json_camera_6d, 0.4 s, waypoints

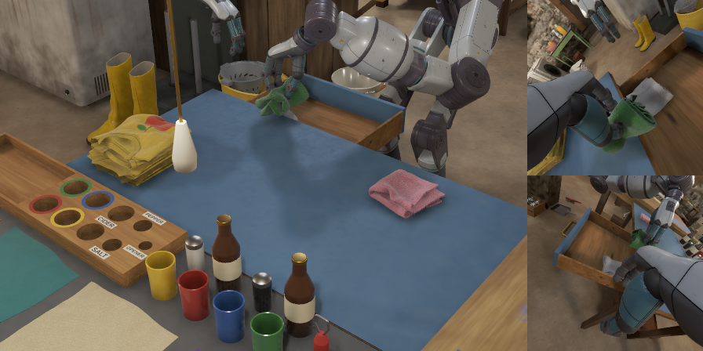R -111 -404 2289, 3 84 55, 63 41 -66, 79, tips 21 8 153, 30 107 155, 6 107 155. L 53 -229 2032, -8 90 43, 74 34 -58, 14, tips 21 -42 152, 31 -76 154, 6 -76 154. Base. Camera 1805, -3 -83 -55
{"right": {"position": [-0.111, -0.404, 2.289], "rotation": [0.777, -0.363, 0.514, 0.629, 0.413, -0.659], "gripper": 0.079, "thumb": [0.021, 0.008, 0.153], "index": [0.030, 0.107, 0.155], "middle": [0.006, 0.107, 0.155]}, "left": {"position": [0.053, -0.229, 2.032], "rotation": [0.671, -0.267, 0.692, 0.737, 0.341, -0.583], "gripper": 0.014, "thumb": [0.021, -0.042, 0.152], "index": [0.031, -0.076, 0.154], "middle": [0.006, -0.076, 0.154]}, "base": [0.000, 0.000, 0.000]}

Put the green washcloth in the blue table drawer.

{"right": {"position": [-0.112, -0.404, 2.289], "rotation": [0.777, -0.363, 0.514, 0.629, 0.413, -0.659], "gripper": 0.080, "thumb": [0.021, 0.008, 0.153], "index": [0.030, 0.107, 0.155], "middle": [0.006, 0.107, 0.155]}, "left": {"position": [0.093, -0.300, 2.171], "rotation": [0.648, -0.282, 0.708, 0.757, 0.336, -0.560], "gripper": 0.000, "thumb": [0.025, -0.067, 0.143], "index": [0.030, -0.060, 0.148], "middle": [0.007, -0.069, 0.151]}, "base": [0.000, 0.000, 0.000]}
